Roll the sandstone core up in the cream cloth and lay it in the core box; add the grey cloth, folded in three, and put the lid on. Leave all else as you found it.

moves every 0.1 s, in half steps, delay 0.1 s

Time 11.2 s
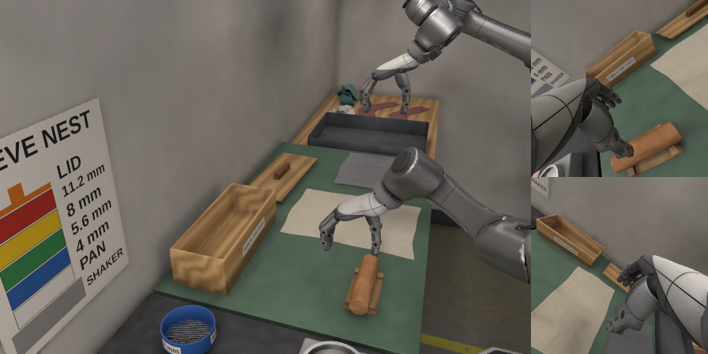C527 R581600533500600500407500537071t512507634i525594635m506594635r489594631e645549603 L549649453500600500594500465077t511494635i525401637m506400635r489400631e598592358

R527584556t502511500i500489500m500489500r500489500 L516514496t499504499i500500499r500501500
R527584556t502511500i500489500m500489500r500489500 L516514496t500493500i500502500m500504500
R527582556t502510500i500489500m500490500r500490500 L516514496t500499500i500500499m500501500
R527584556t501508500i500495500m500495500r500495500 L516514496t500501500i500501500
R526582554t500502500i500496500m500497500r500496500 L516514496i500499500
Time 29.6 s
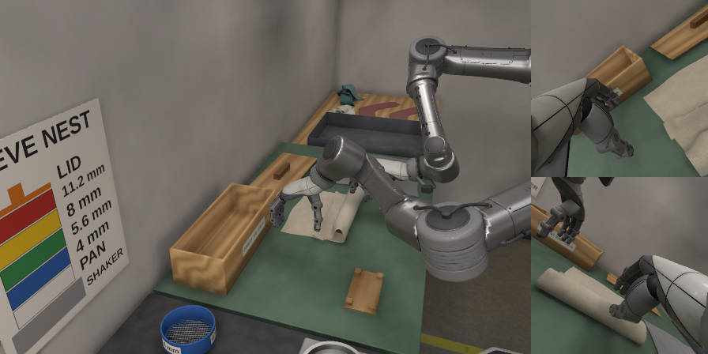C527 R569657528447583520424444532028t515529634i525573635m507573635r489573632e620572574 L521657491501600500592499462084t510499634i525399636m507400636r488399631e578608398

hold
hold
hold
hold
hold
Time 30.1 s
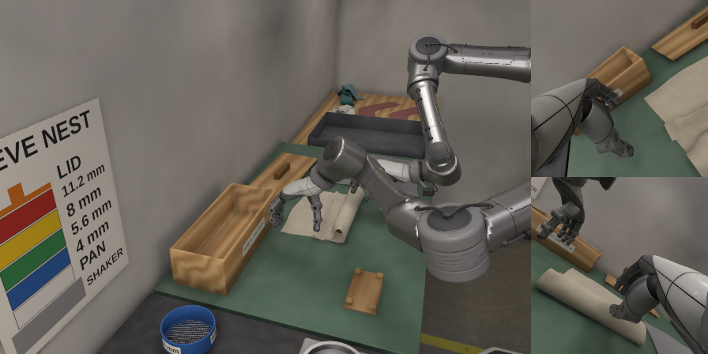C527 R569657528447582522425442532028t515529634i525573635m507573635r489573632e619571571 L521657491501600500593499462084t510499634i525399636m507400636r488399631e578608398

hold
hold
Rt500502500i500503501
Rt502512500i501521501m500513503r500505501
Rt507541492i503549493m500543503r499524502
Rt512562477i503567477m499574488r496555494
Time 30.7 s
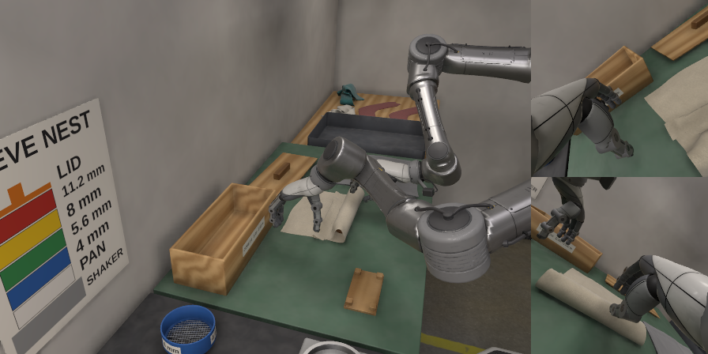C527 R569657528447582522425442532032t516535634i526586637m507580638r489576632e619571571 L521657491501600500593499462084t510499634i525399636m507400636r488399631e578608398

R504498503t513562467i502554474m498570478r493567481
Rt508537475i500528482r493556472
Rt503514488i500510491m499515488
Rt501503497i501507492m500508492r499512489
Rt501504497m500507492
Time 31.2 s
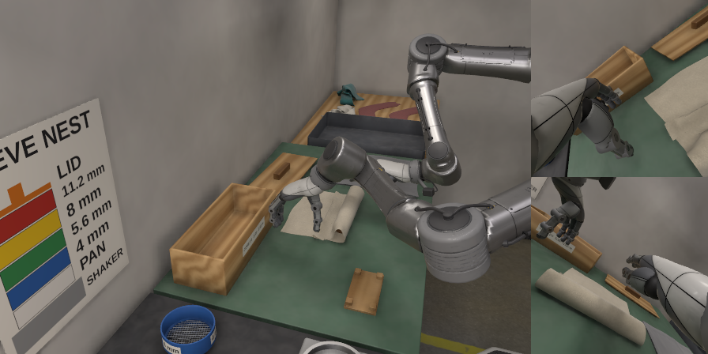C527 R569657528447582522425442532037t530601604i528649611m505658618r481653609e619571571 L521657491501600500593499462084t510499634i525399636m507400636r488399631e578608398

R503512501
R504536500r500501498e489516474
R507562496e481524451
R509580495e478536441
R509582495501498497500r500501498e484540443
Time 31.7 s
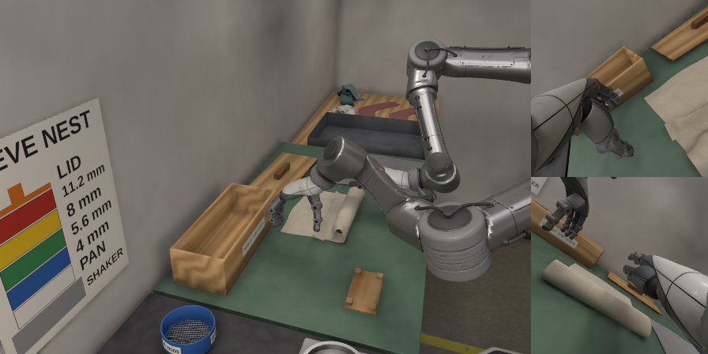C527 R570667527447582522425442532039t530605601i529655604m505665610r481655607e615576562 L521656491501600500592499462084t510499634i525399636m507400636r488399631e578608398

R506566499e490536460
R496540505500500500500e495524473
R476518515e498506492
R453502522r499503496
R436498529t499496504
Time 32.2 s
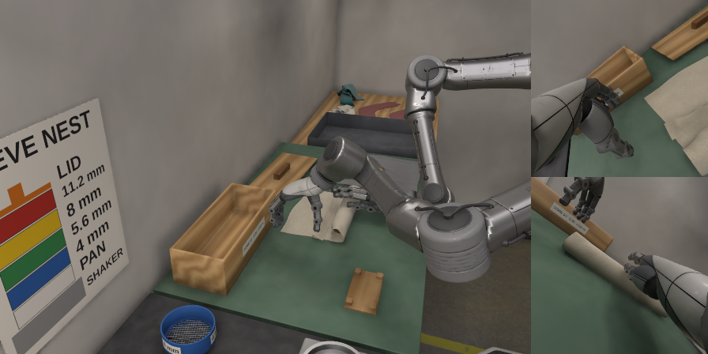C527 R566680529447582522424442531036t531608597i529655604m505665610r482654609e614581556 L521656491501600500592499462084t510499634i525399636m507400636r488399631e578608398

R429498533t499495506
R427498534t498495507
R429498533t499495507r500503496
R427500534t498493508
R433502531t499495505
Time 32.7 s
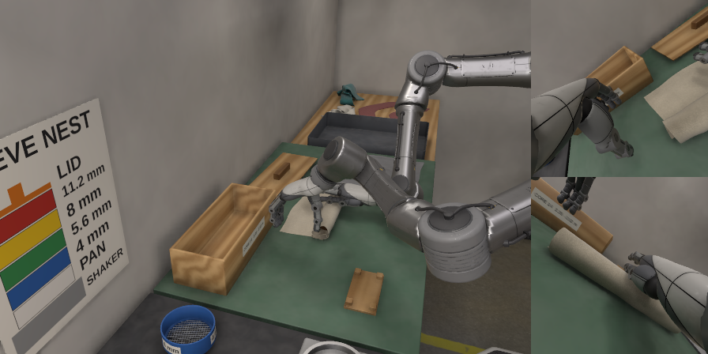C527 R548679536447582522424443531038t531606599i529655604m505665610r481653609e615579558 L521657491501600500593500462084t510499634i525399636m507400636r488399631e578608398

R446502526t499495506
R467496519t498494507
R491474509 L501498502
R523462492
R565474473t501502498
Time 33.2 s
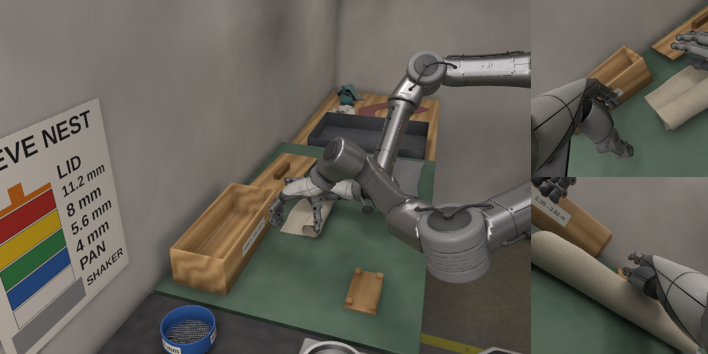C527 R535677542448582522424443531043t530601605i529655604m505665610r481653609e615578560 L521657491501600500593499462084t510499634i525399636m507400636r488399631e578608398

R583490465t501504496
R575498470
R551500480
R525500491
hold
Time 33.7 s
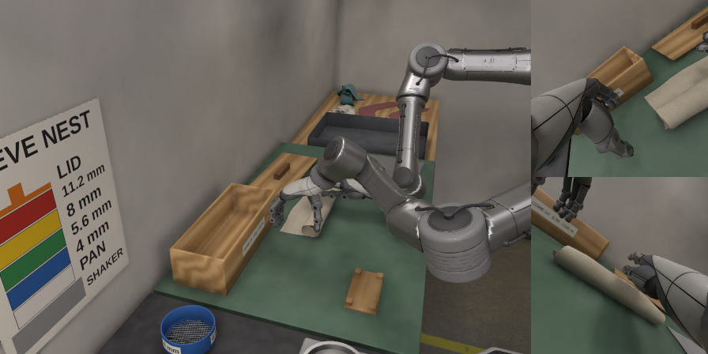C527 R552674535447582522424443531040t530604602i529655604m505665610r481653609e615574559 L521656491501600500593499462084t510499634i525399636m507400636r488399631e578608398

hold
hold
R504510498
R504522498
R504528500
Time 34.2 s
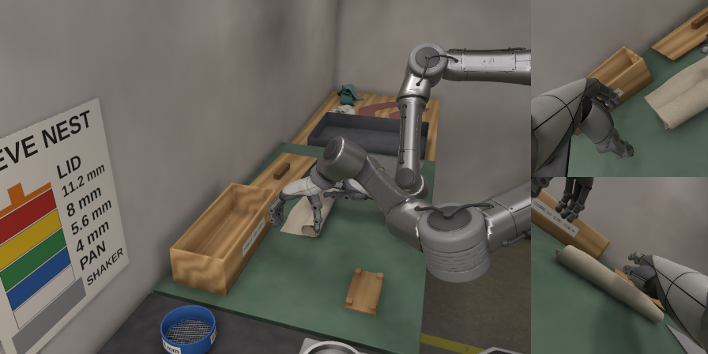C527 R553675534447582522424443531040t530604602i529655604m505665610r481653609e615575559 L521656491501600500593499462084t510499634i525399636m507400636r488399631e578608398

R501526502
R483514511
R465504519
R448500525500502500500
R436498529t499498503
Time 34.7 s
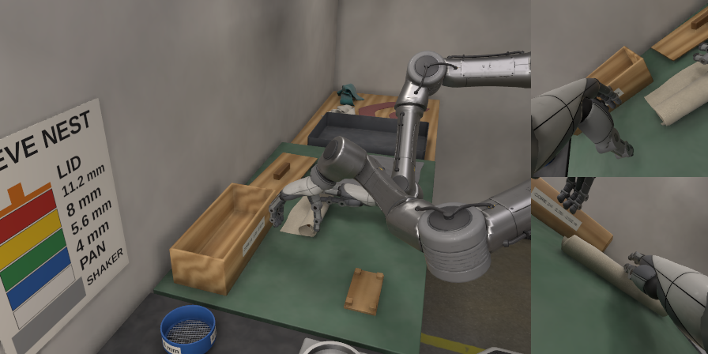C527 R547680537447582522424442531036t531608597i529655604m505665610r481653609e615580558 L521656491501600500593500462084t510499634i525399636m507400636r488399631e578608398

R431498532t499495505
R431496532t499497503
R433496531t499496504
R434496530t499497504
R444496527
